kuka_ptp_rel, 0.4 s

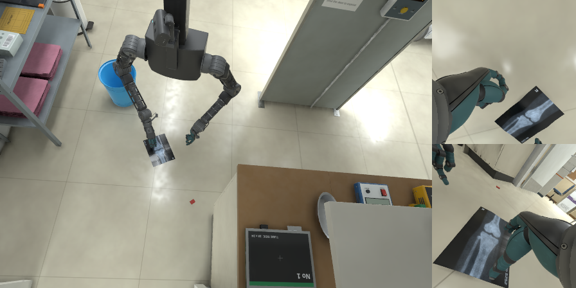R joints -16 28 -42 93 -16 -23 36, 303 -106 74, 9 6 -99, 88 47 11, 96, tips 15 -9 124, 21 103 125, 4 102 126, -12 104 122. L joints -23 29 -28 103 29 -50 140, 276 120 112, 35 -79 -50, 22 -45 87, 0, tips 33 -78 94, 29 -110 121, 6 -40 64, -10 -37 59. Torso joints 21. Base. Camera 1106 244 1910, -43 6 -90, -16 98 15

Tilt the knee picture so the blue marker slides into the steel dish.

R: PTP_REL {A1 0.87, A2 0.15, A3 -0.57, A4 -7.36, A5 -0.96, A6 9.71, A7 -1.33}
